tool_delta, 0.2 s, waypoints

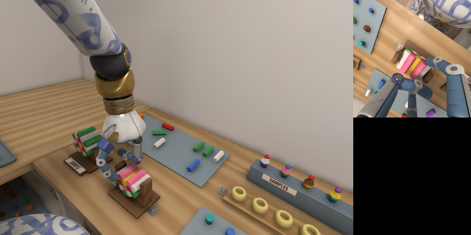R -82 342 360, 14 98 -11, -79 18 58, 58, tips 0 29 103, 36 21 147, -36 21 147. Base. Camera 1252, 3 48 88, 100 -7 0

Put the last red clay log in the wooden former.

R497498484500500501499t500500500i500500500m500500500 B500500500
